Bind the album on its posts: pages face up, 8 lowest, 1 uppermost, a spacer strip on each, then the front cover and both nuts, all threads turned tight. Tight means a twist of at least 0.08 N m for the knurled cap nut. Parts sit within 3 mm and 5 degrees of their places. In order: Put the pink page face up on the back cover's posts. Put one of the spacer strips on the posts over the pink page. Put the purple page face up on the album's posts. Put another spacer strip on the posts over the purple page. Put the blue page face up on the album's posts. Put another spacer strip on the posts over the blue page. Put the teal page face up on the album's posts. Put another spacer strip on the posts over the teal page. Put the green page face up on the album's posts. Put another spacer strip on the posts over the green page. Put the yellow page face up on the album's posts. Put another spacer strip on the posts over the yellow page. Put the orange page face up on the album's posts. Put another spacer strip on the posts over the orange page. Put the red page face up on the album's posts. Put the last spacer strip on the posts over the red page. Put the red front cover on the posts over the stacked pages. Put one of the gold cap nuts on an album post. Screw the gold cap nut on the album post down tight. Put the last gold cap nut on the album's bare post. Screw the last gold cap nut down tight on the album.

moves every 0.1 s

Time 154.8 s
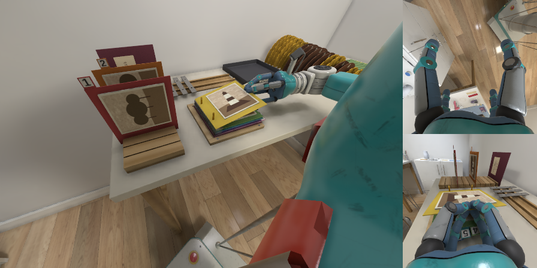C546 R535549341402508484493566575002t500494622i507500624m500509622r491500622e608529281 L371475195500600499571501570126t500573623i573500623m500427623r427500623e397440129 E455546

hold
R500498499500500499500t500527476i462500459m500463464r537500463
Rt500518484i471500472m500472476r528500475
R500499500501500498500t500497496i496500492m500496494r505500494
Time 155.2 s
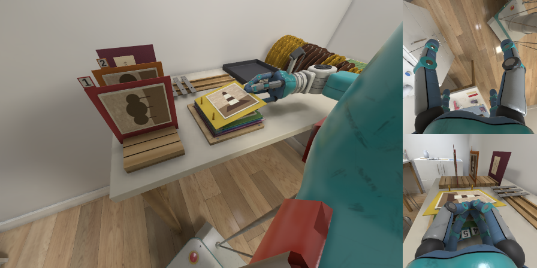C546 R535549341402509484494566575002t500493622i508500624m500509622r491500622e608529281 L371475195500600499571501570126t500573623i573500623m500427623r427500623e397440129 E455546

R500499500501500498500t500482501i516500499m500515501r485500501
Rt500479502i519500500m500519502r481500502
Rt500480503i522500502m500521503r479500503
R500499500t500492501i511500501m500510501r490500501
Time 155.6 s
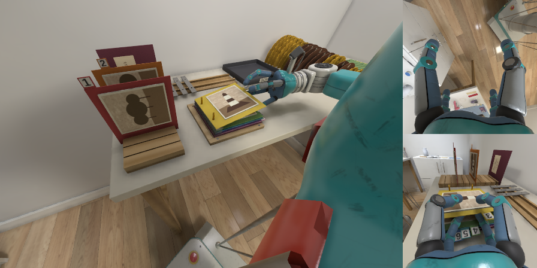C546 R535549341402510484495566575041t500472623i526500623m500526623r474500623e609528282 L371475195500600499571501570126t500573623i573500623m500427623r427500623e397440129 E455546

Rt500499500i503500500m500503500r497500500
Rt500502500i499500500m500499500r501500500
R502498500501500499500
R509497504502500496500
R517496508504500491500
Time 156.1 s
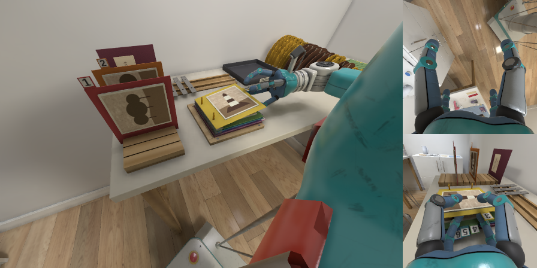C546 R537549341402513484497565576041t500473623i527500623m500527623r473500623e610527282 L371475195500600499571501570126t500573623i573500623m500427623r427500623e397440129 E455546

R522492511507499486500
R522488514509497483500
R514484519512492484500
R504482523514487486500
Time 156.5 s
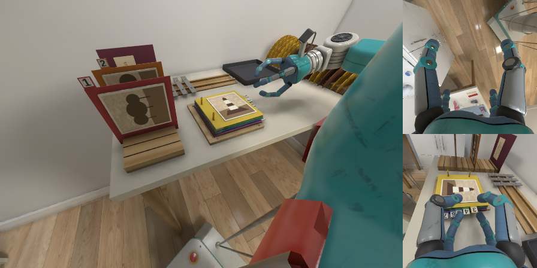C546 R545545348409537482505553585041t500473623i527500623m500527623r473500623e617517289 L371475195500600499571501570126t500573623i573500623m500427623r427500623e397440129 E455546

R496482525514484488500
R490484524514482490500
R484486522514481491500
R478488519514481491500
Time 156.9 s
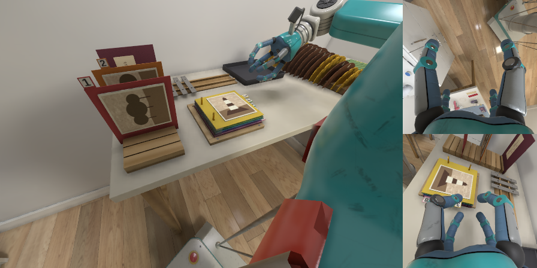C546 R541539358423556470489534593041t500473623i527500623m500527623r473500623e614509309 L371475195500600499571501570126t500573623i573500623m500427623r427500623e397440129 E455546

R473491517514481491500
R469492516514482491500
R466493515514482490500
R464495513514482490500
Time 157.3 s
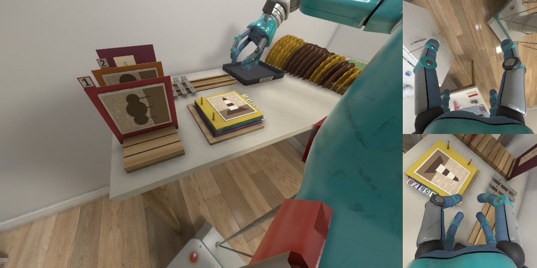C546 R528536365442573464465517592041t500473623i527500623m500527623r473500623e601503325 L371475195500600499571501570126t500573623i573500623m500427623r427500623e397440129 E455546

R463497512514481491500
R464499511514482491500
R465500510514482491500
R466502509515481491500
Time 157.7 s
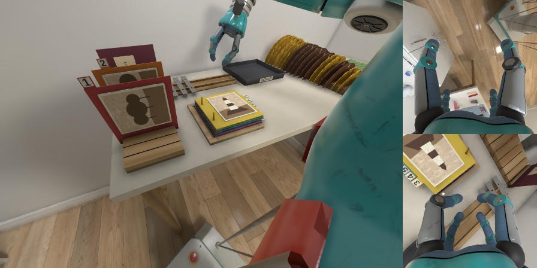C546 R513536370463587468442506581041t500473623i527500623m500527623r473500623e584500337 L371475195500600499571501570126t500573623i573500623m500427623r427500623e397440129 E455546

R467505509515481491500
R469509507514482491500
R472512505514482491500
R474515504514482491500
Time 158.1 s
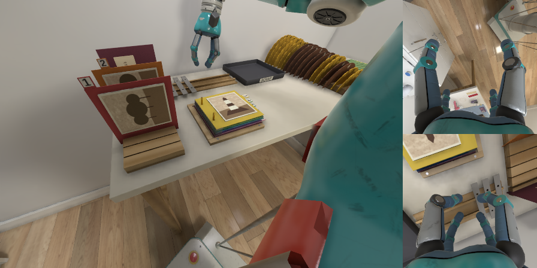C546 R499541374484597481422499562041t500473623i527500623m500527623r473500623e567498343 L371475195500600499571501570126t500573623i573500623m500427623r427500623e397440129 E455546

R476518504514482492500
R478520503513483492500
R484519502509487494500
R490517501506492496500
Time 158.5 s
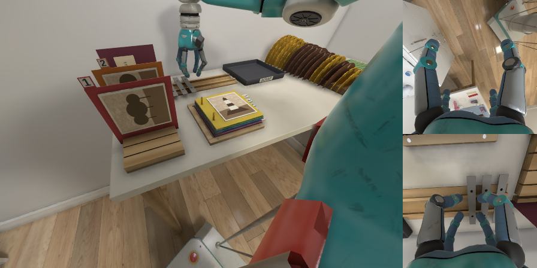C546 R490550376498600496409500541041t500473623i527500623m500527623r473500623e555499343 L371475195500600499571501570126t500573623i573500623m500427623r427500623e397440129 E455546

R496510500
R499502500501499500500
hold
hold
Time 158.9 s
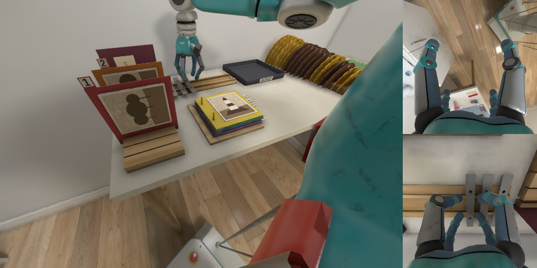C546 R489553376500600499407501538041t500473623i527500623m500527623r473500623e553499343 L371475195500600499571501570126t500573623i573500623m500427623r427500623e397440129 E455546

R501504499
R501510499501501500500
R501512500
R501510500
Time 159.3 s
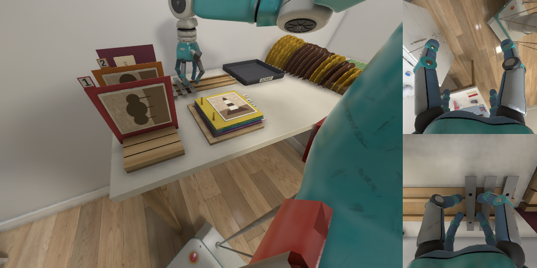C546 R489557376500600500408500539041t500473623i527500623m500527623r473500623e553501342 L371475195500600499571501570126t500573623i573500623m500427623r427500623e397440129 E455546

R501508500
R500507500
R500505499
R500504499
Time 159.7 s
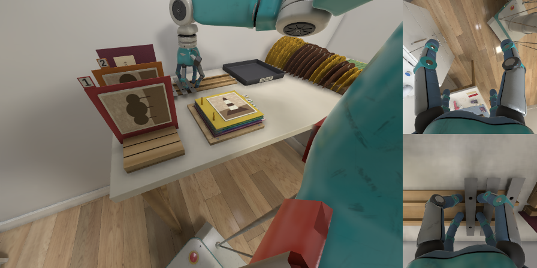C546 R489561376500600500408500539041t500473623i527500623m500527623r473500623e553502341 L371475195500600499571501570126t500573623i573500623m500427623r427500623e397440129 E455546

R500502499
R500501499
hold
hold
R501499500
